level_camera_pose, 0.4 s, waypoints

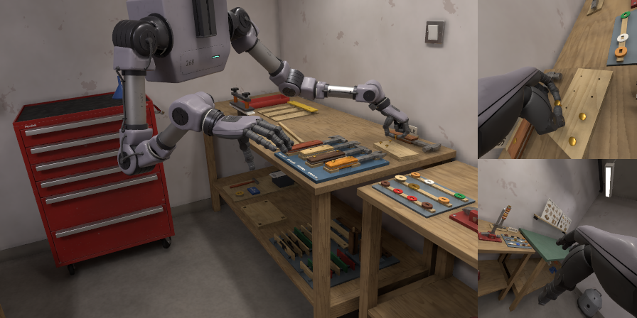R 43 330 854, 53 83 -19, 73 -56 -40, 96, tips 15 -12 123, 26 105 124, 5 106 125, -16 106 122, -40 102 103. L 596 556 1515, 0 100 0, -93 0 37, 2, tips 15 -33 108, 22 -56 109, 5 -44 69, -11 -40 61, -27 -38 56. Base. Camera 606, -3 36 93, 100 8 0
R511583464553583481573444460096t500500500i500500500m500500500r500500500l500500500 L649639629500600500407500537002t500500500i500500500m500500500r500500500l500500500 B500500500

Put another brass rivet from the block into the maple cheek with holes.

L629631628500600500407500537000t501495498i500505497m500500495r500499496l500499497
